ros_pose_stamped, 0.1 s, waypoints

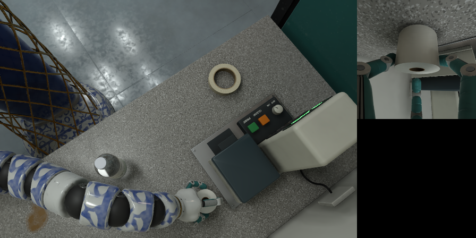R 800 406 69, 33 58 -74, -57 75 34, 63, tips 0 -45 146, 37 26 146, -24 14 143. Camera 715 348 939, -20 14 -97, 57 82 0
pose: {position: {x: 0.7999, y: 0.4064, z: 0.0688}, orientation: {x: -0.246, y: 0.900, z: 0.256, w: 0.251}}
gripper: {position: 0.0625}
thumb: {thumb_x: 0.0000, thumb_y: -0.0448, thumb_z: 0.1463}
index: {index_x: 0.0370, index_y: 0.0264, index_z: 0.1465}
middle: {middle_x: -0.0238, middle_y: 0.0138, middle_z: 0.1431}

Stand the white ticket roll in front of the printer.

pose: {position: {x: 0.7994, y: 0.4055, z: 0.1134}, orientation: {x: -0.251, y: 0.899, z: 0.257, w: 0.251}}
gripper: {position: 0.0475}
thumb: {thumb_x: 0.0000, thumb_y: -0.0316, thumb_z: 0.1441}
index: {index_x: 0.0249, index_y: 0.0095, index_z: 0.1425}
middle: {middle_x: -0.0232, middle_y: 0.0133, middle_z: 0.1429}
